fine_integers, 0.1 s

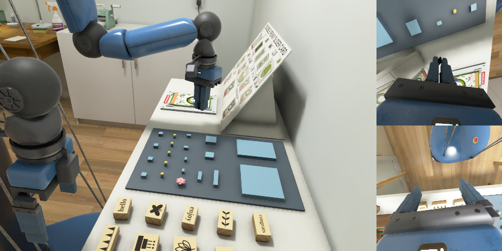R 230 -216 869, -8 0 -100, 0 100 0, 94. L 475 198 878, 0 -1 -100, -84 54 0, 10. Base. Camera 461 -508 1226, -3 86 -52, 100 6 4
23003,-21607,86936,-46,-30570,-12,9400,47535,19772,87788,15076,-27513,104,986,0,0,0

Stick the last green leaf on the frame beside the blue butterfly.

23004,-21607,86950,-45,-30566,-5,9400,48400,24677,87032,13561,-28324,56,686,-1,16,2
